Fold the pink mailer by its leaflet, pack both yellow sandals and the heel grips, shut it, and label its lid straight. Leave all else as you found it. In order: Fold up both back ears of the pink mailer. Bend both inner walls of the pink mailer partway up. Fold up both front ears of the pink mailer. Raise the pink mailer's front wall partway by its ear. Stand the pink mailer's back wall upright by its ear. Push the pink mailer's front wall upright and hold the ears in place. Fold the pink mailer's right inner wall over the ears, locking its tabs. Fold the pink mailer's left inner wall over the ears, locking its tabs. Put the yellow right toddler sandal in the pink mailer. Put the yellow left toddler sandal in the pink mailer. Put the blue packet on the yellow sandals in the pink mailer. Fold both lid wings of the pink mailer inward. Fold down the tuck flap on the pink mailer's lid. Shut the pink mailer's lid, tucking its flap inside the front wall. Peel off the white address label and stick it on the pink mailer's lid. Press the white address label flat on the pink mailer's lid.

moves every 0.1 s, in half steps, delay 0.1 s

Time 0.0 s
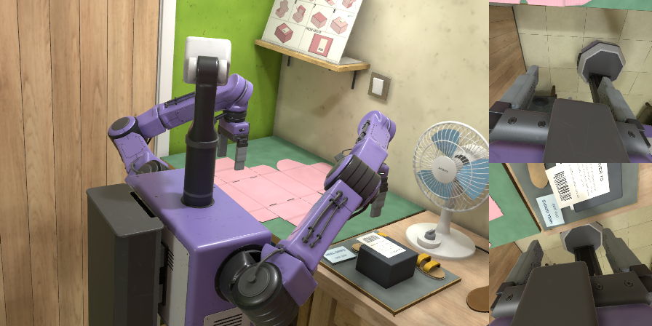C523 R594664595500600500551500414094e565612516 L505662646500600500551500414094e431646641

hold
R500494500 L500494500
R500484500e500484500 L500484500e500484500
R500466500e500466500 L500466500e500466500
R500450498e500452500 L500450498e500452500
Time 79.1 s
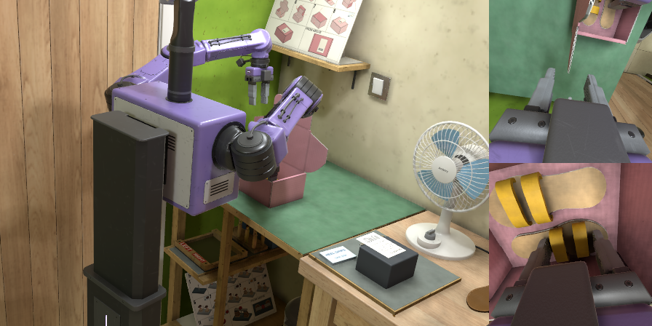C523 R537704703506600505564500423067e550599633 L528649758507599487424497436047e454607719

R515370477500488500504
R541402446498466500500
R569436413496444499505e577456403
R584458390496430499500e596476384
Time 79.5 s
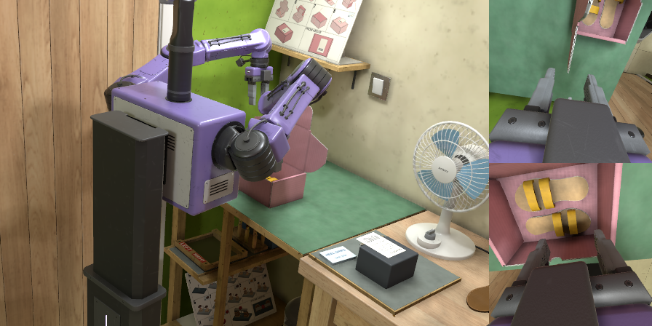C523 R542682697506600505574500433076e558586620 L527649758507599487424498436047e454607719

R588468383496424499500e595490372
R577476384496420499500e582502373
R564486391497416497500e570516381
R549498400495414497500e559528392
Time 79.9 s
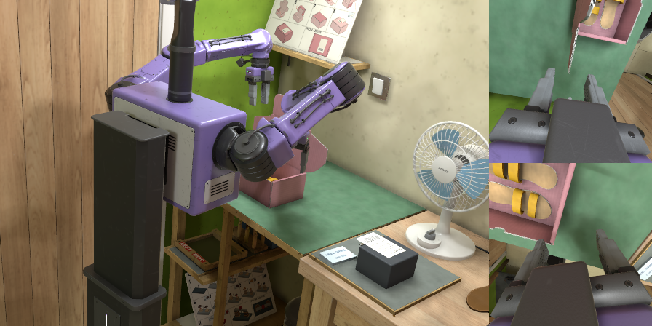C523 R557677676503600507597499476076e575586596 L528649758507599488424497436047e454607719

R539508408495414497500e549536402
R534514413495414497500e542542407
R534516415497414497500e533546407
R534516413497414497500e526548405
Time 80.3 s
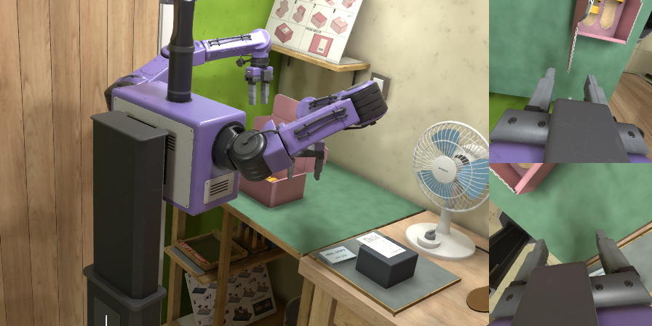C523 R565678660502600506595497531076e583594578 L527649758507599487424497436047e454607719

R532516413495414497500e520552404
R532514413495414497500
R532516415497412497500
R532516415496412499500
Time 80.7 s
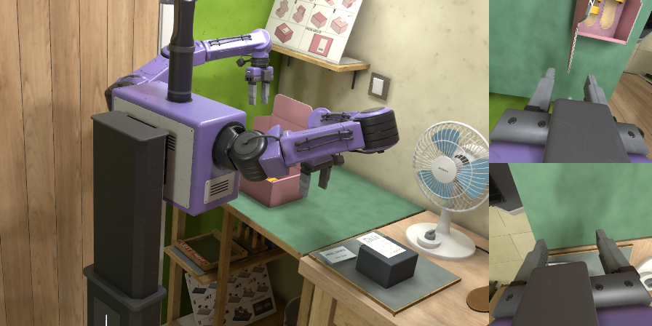C523 R571680644500600505565496576076e586604559 L528649758507599487424497436047e454607719

R532516415497412497500
R532514413495414497500
R532514413495414497500
R532516413495414497500
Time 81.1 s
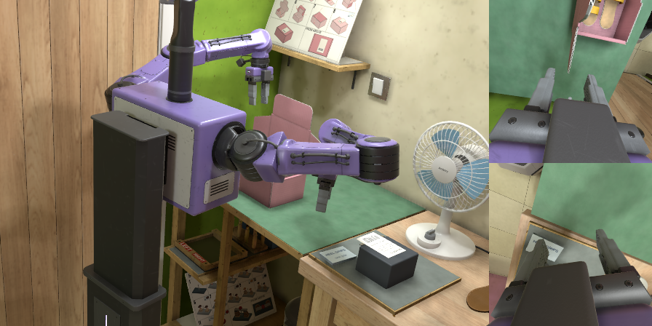C523 R576683630499600504521497598076e584613546 L528649758507599487424497436047e454607719

R531516417497414497500
R530514421497420497500
R528512430496430499500
R522506450496450499500
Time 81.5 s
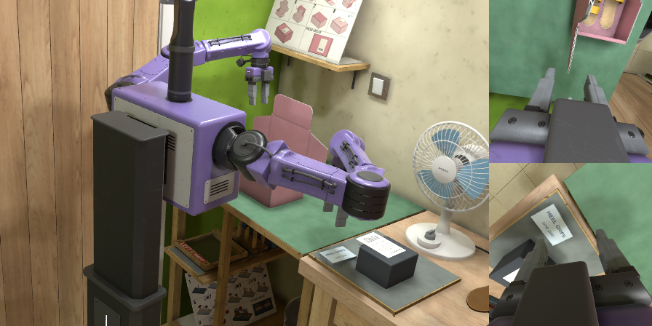C523 R583686613500600502462498592076e574631527 L528649758507599487424497436047e454607719

R513504468496470499500
R505502485498486498500
hold
hold
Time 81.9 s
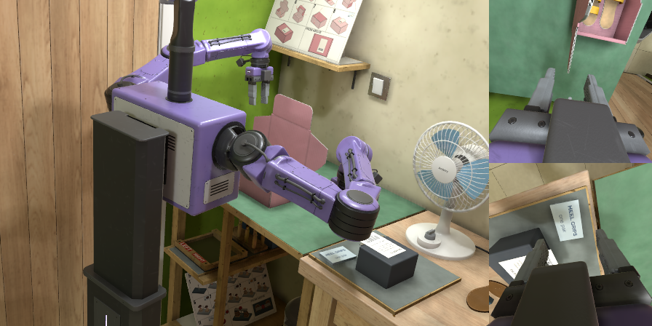C523 R585686607500600500445500584076e571635525 L528649758507599488424497436047e454607719

hold
R502552500498502500500
R502604500
R500620498500502500500
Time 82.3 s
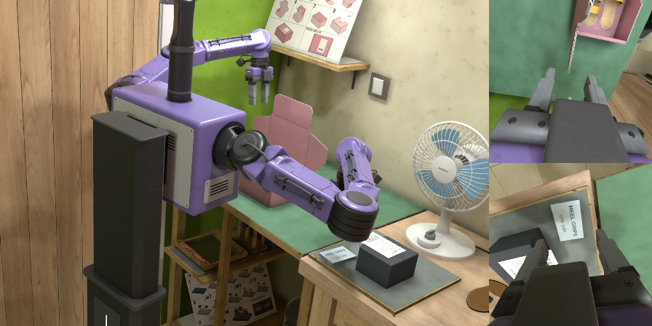C523 R586689607500600500445500584076e571635525 L527649758507599488424498436047e454607719

R500596498
R500566498
R500542498
R498522500
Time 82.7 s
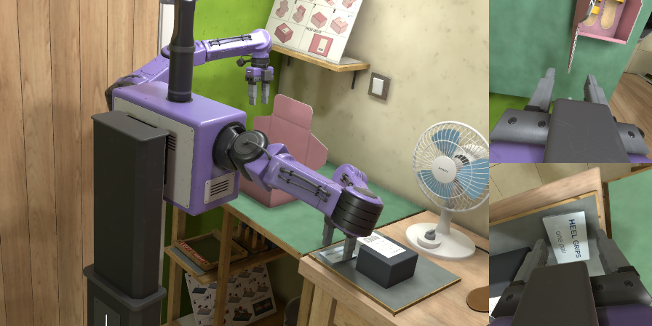C523 R586708607500600500446500584076e573633527 L528649758507599488424497436047e454607719

R498510500500500500460
R500502500500500500460
R502500500500500500460
R500500500500500500490
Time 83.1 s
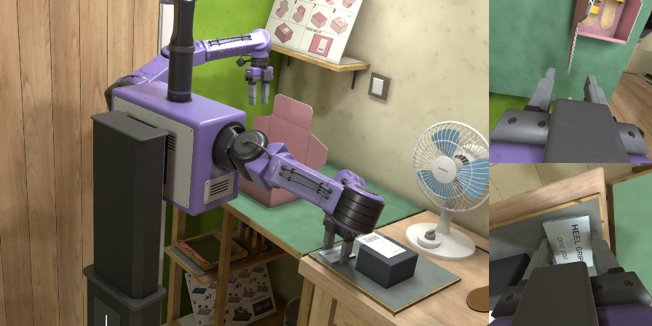C523 R586711607500600500446500584058e574633527 L528649758507599488424498436047e454607719

R498492502500500500490
R488450508500500500490
R478400514
R479364512
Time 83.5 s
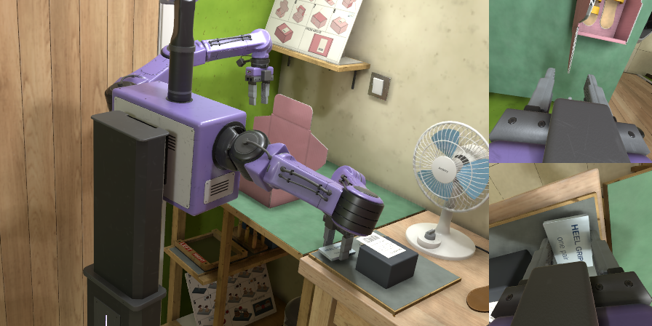C523 R585705608500600500446500584058e573633527 L528649758507599488424497436047e454607719

R487362505
R496404501
R500454500
hold
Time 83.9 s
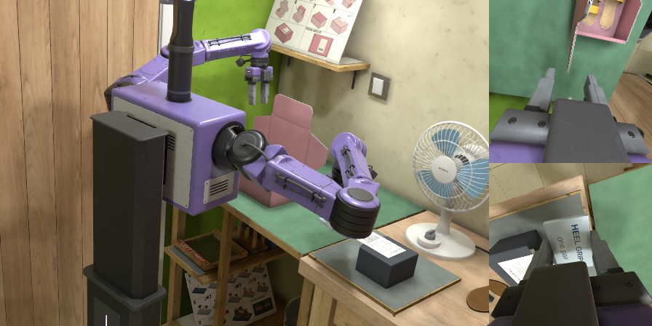C523 R582683609500600500446500584058e572633526 L527649758507599488424498436047e454607719

hold
hold
hold
hold
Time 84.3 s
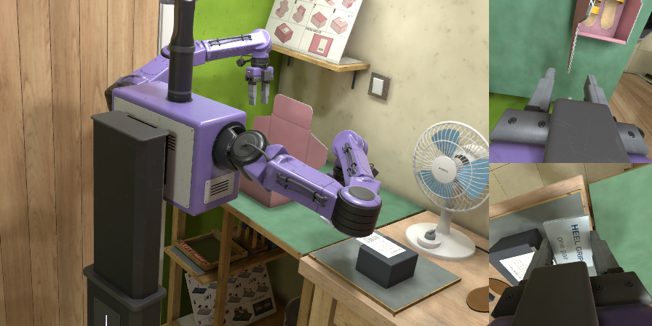C523 R583683609500600500446500584058e573633526 L528649758507599488424497436047e454607719

hold
R498500500
hold
R498500500
hold
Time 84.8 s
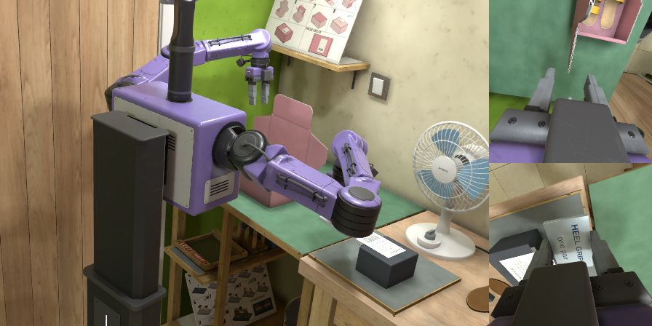C523 R582683609500600500446500584058e572633526 L528649758507599488424497436047e454607719

hold
R491498529500532500500
R483496558500562500500
R478496577500582500500
R478496581502586500500
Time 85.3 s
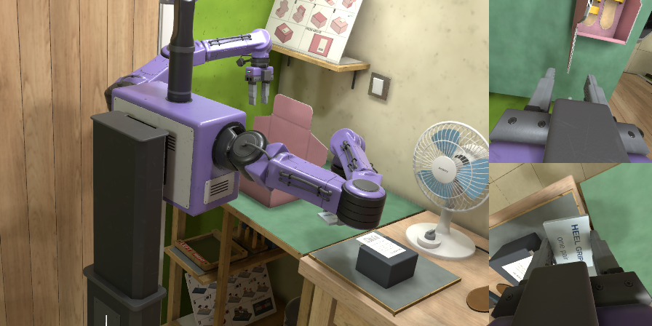C523 R580683615500600499468501595058e579623534 L528649758507599488424498436047e454607719

R478494581502586500500
R478494577502586500500e530432587
R478494577502586500500e522440591
R476494579502586500500e516446594
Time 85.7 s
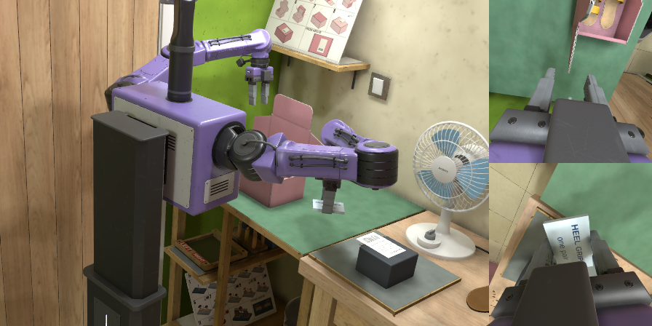C523 R576682630500600499523501597058e585609551 L528649758507599488424498436047e454607719

R478494581502586500500
R478494581502586500500
R478496579502586498500
R476494579502588498500e487456591
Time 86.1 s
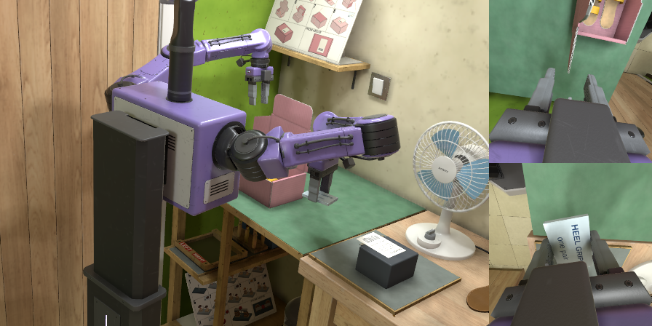C523 R573681643500600499566501575058e586601564 L528649758507599488424498436047e454607719

R476494579502588500500e482462590
R478494579502586500500e478466589
R478494579502586500500e470466588
R478494581502586500500e466470587
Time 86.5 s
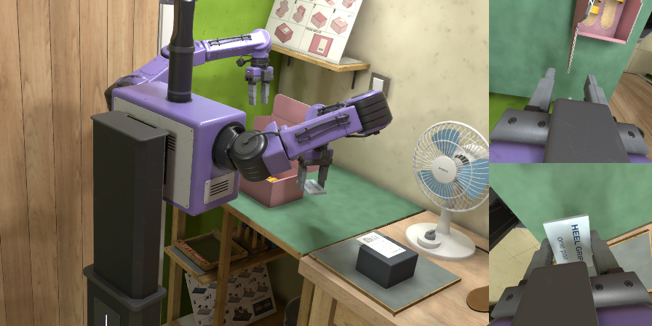C523 R568681659500600499598500522058e581592586 L528649758507599488424498436047e454607719

R476494581502586500500e460474585
R472494586502584500500e455480588
R459496601502576500500e444488600
R442500618502566500500e436502613
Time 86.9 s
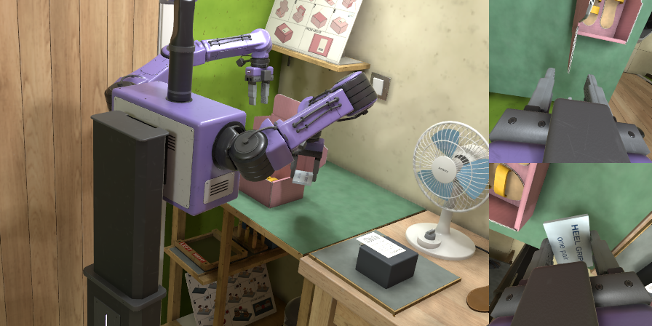C523 R563680675500600499595500468058e573588603 L528649758507599488424498436047e454607719

R428502627502556500500e426516619
R423502632502550500500e421530613
R423506630502546498500e416544608
R427518621502542498500
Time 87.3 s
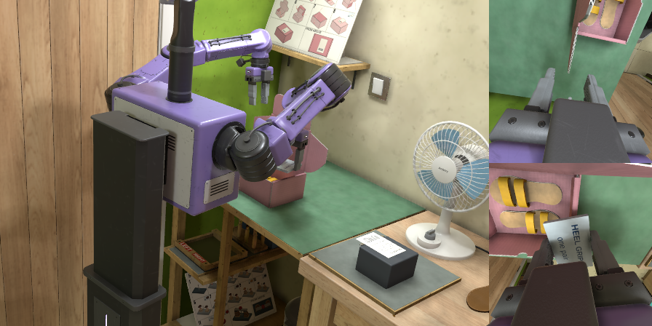C523 R550680698500600499577499436058e558593625 L527649758507599488424498436047e454607719

R447560589502530500500
R468600552504518501500
R489608520
R499588506
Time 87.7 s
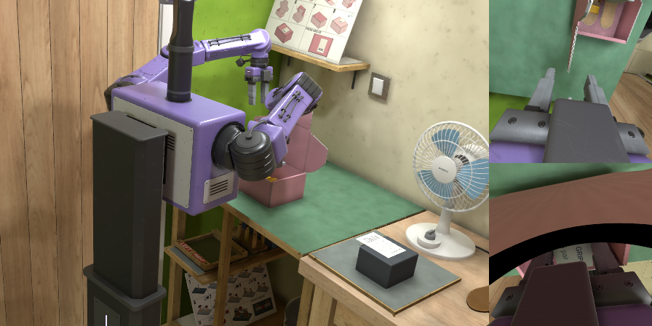C523 R541690712500600499565499424058e549603636 L527649758507599488424498436047e454607719

R502558500
R500538500
R498518500
R498506500500500500517
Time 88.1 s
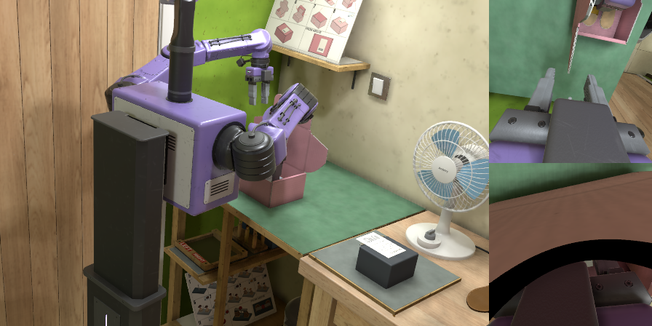C523 R541703713500600500564500423058e548611638 L528649758507599488424497436047e454607719

hold
hold
hold
hold
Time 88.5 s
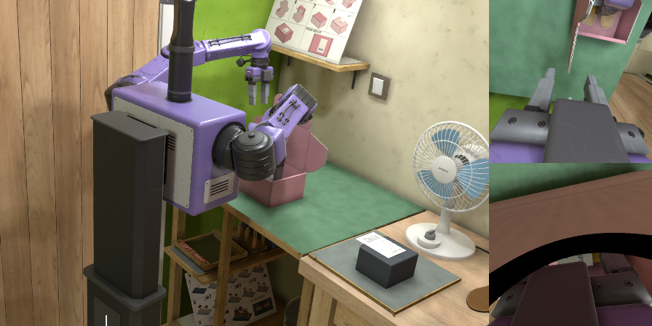C523 R541704713500600500564500423075e548611638 L528649758507599488424497436047e454607719

R500500500
hold
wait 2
R500446500e506472491
R503394497500498500495e512440476
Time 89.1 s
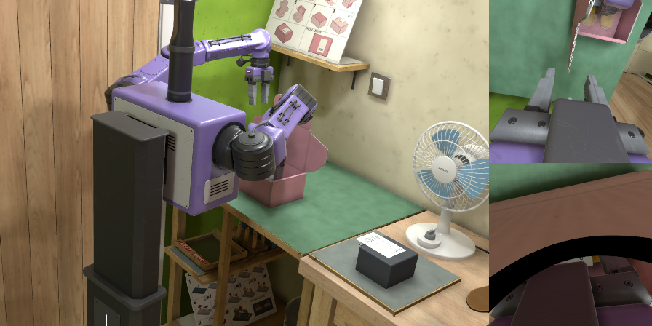C523 R541704713500600500564500423075e548611638 L528649758507599488424497436047e454607719

R515366479502482498500e528416457
R527378453502462500492
R543394426504440501500
R556408408506426501492
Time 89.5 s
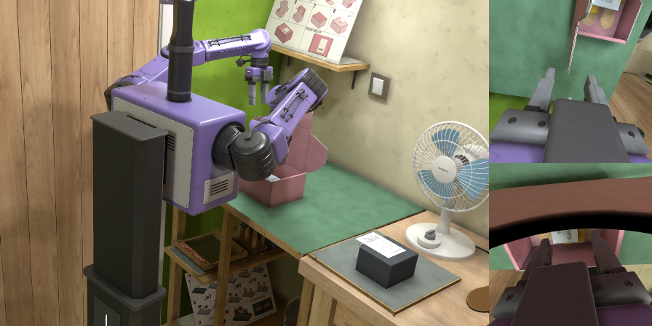C523 R545679706500600502578501438062e556594627 L527649758507599487424497436047e454607719

R560414399508418502500e589450377
R560416397508414502493e586472372
R562420407506412501500e577492378
R564426424506412501500e560508397
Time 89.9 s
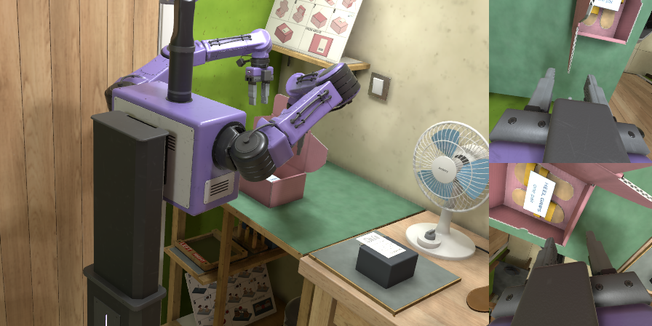C523 R557663688497600508599504488047e571587604 L528649758507599487424497436047e454607719

R568438462506414501500e545524436
R573450496506414501500e532534475
R577458524506414501500e521540509
R580464537506420499500e510540529
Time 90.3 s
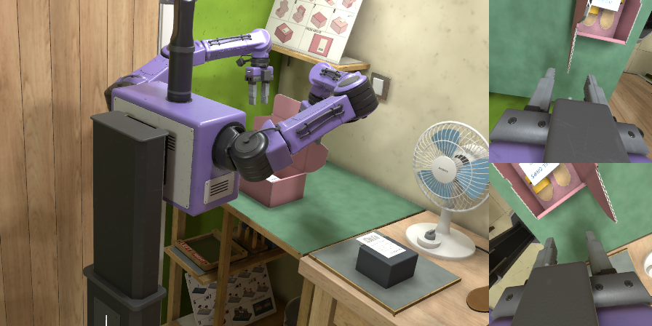C523 R570653685491599509590504543047e579592597 L528649758507599488424498436047e454607719

R577476542506446499500
R564488541504472499500
R540496530 L500498498
R517498516
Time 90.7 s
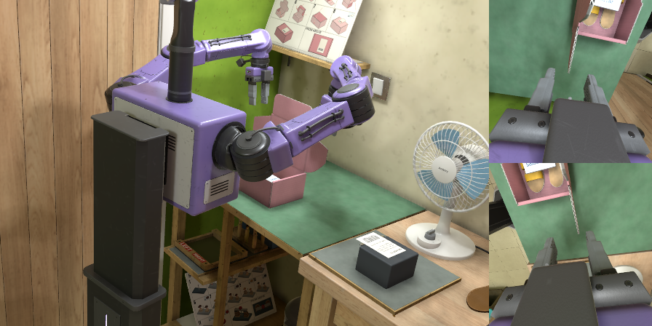C523 R582650692488599509577503564047e578597602 L528649758507599488424498436047e454607719

L498500500
hold
R500500500
hold
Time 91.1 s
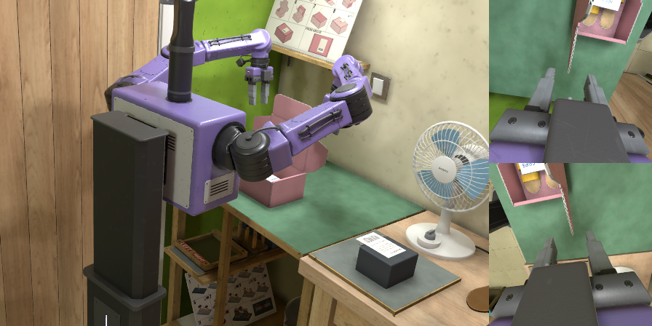C523 R583649693489599509577503564047e577598605 L527649758507599488424498436047e454607719

hold
hold
R487538511500500500494 L513538489500502500494
R477572521500500500483 L523572479500502500483
R479582522 L523582479
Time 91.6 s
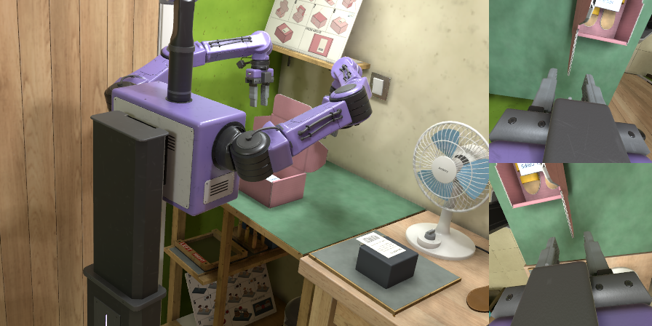C523 R581653694489599509577503564030e577598605 L529653757507599487423497436031e454608720

R489562514e506528512 L513562489
R495534505 L503536495
R496516499 L499516496
hold
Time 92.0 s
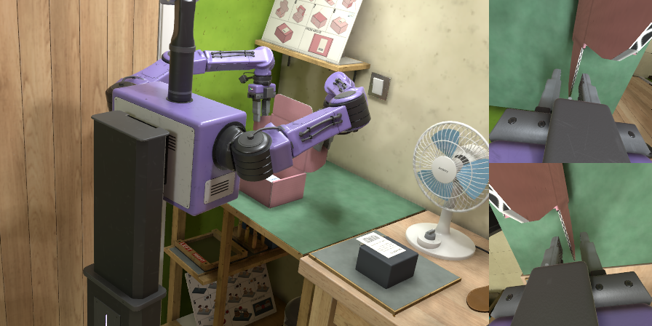C523 R579664697489599509577503564030e578603608 L531664755507599487423497436030e454613721

R500502500500500500470 L500500498500500500470
hold
hold
R500500500
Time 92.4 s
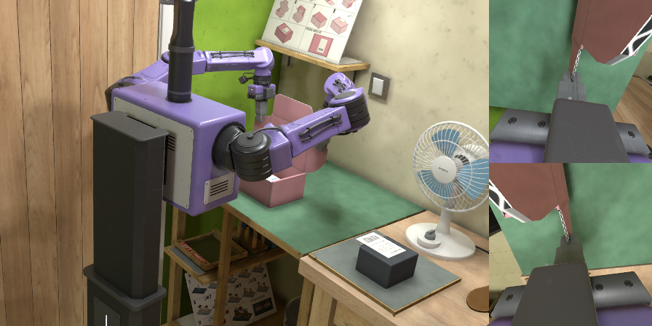C523 R579664697489599509577503564002e578603608 L531664755507599487423497436002e454613721

R498500500500504500500 L498500498500496500500
R491500494500522500500 L494500492500478500500
R482500490498544498500 L487500487502456500500e458492515
R476500488498558498500 L484500480502444500500
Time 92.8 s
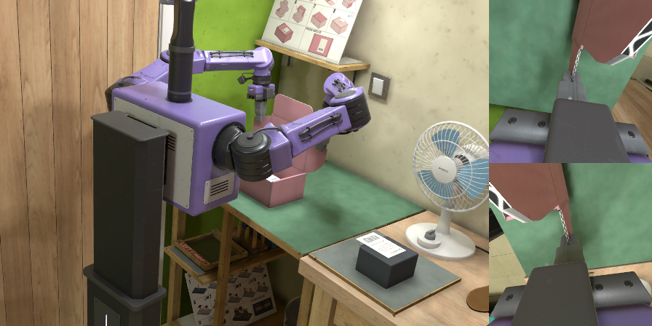C523 R578664696490599510584503554002e578601607 L530664753508599489432497427002e450612722

R474500488498562500500 L483500478502440500500
R473500492498562500500e490470490 L487500477500438502500
R475500494498562500500e486470497 L489500475500438502500
R474500498498562500500e483470502 L492500473500438502500
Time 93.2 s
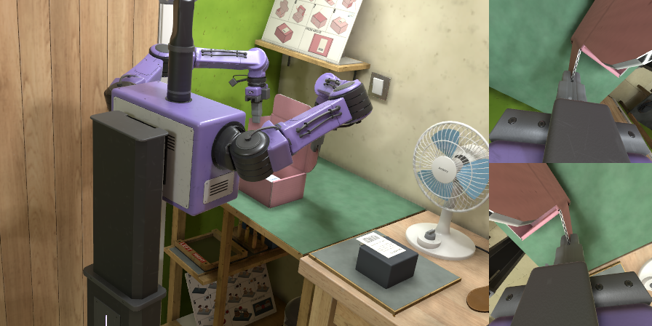C523 R573664694496599512599502517002e577595604 L527664749511599494466498406002e442608724

R473500500498562500500e478468507 L494500472502440502500
R473500502498562500500e475468513 L498500473500440502500
R472500504498560500500e469468518 L500500471500440502500
R474500506498560500500e467470521 L504500472500438502500
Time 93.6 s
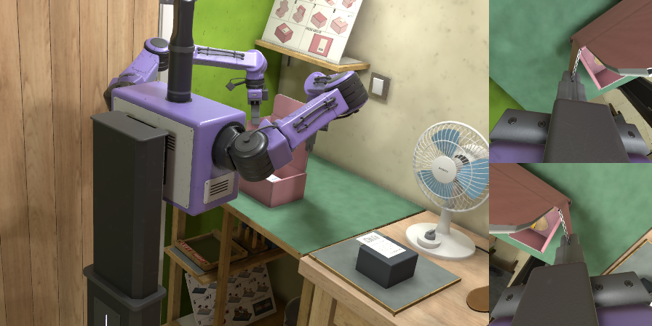C523 R568664694501599512598501482002e573591605 L526663745512599498499498400002e439605723

R475500509498560500500e464472525 L506500473502438502500
R477500513498562500500e461476528 L508500473502440502500
R478500516498562500500 L510500474500440502500
R480500518498562500500 L512502476500440502500
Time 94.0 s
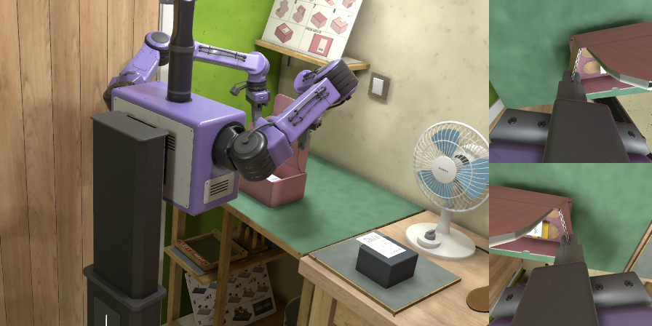C523 R563664696506599509580500441002e565584611 L528663739511599505543500410002e440598721

R481500518498558500500 L515502479500440500500
R486502515500548500500 L512502484500450500500e520482486
R489502512502536498500 L509502488502462498500e510488492
R486508499509522490500 L495508487508480492500
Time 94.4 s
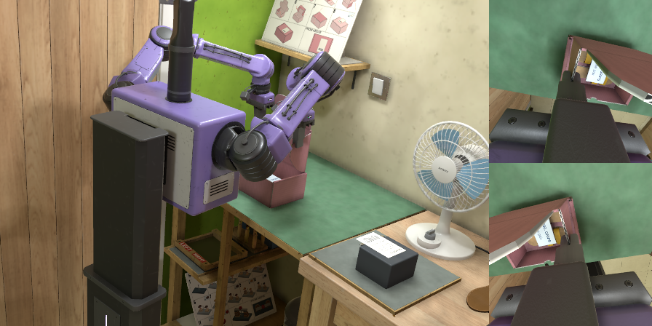C523 R560664699509599506560500420002e558582616 L530663735509599508568500427002e444594718

R480514487517510479500e471462483 L481514483517490481500
R472518477523502472500e462452477 L472520479520498474500
R471520475523500472500 L468522478521500472500
R472522477523502472500 L471524481520500474500
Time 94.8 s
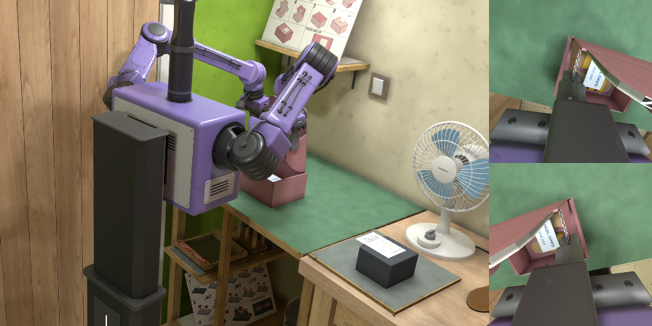C523 R555667696524595518555502416002e551574613 L526666731523595521572498431002e433591719

R476524478523502470500 L473526482523498472500
R480526479523500470500 L477528483523498472500
R482524480521500472500e399476512 L477526483520500476500e462510504
R487518485515500481500e434490510 L484520488512500482500e474512506
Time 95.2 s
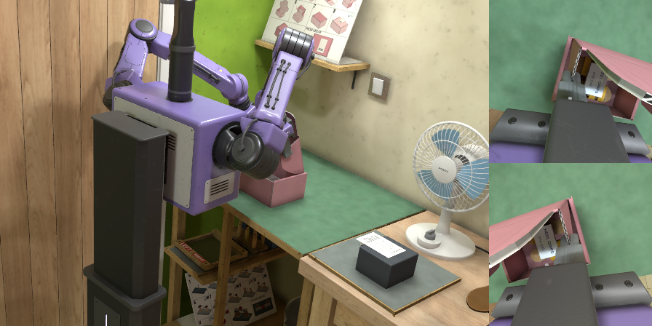C523 R551672693541586532555505417002e533567614 L522671728540585535572496430002e424591719

R494510490509502490500e468498505 L491512494e485510505
Re489500502 L498506498500498498500
L500504500
R502500498
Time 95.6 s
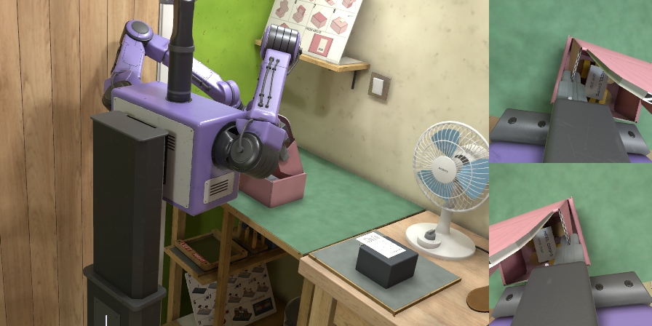C523 R551673692544583535555505417002e529567615 L522672727543582538572495430002e423592719

hold
hold
R500500500500500500500
hold
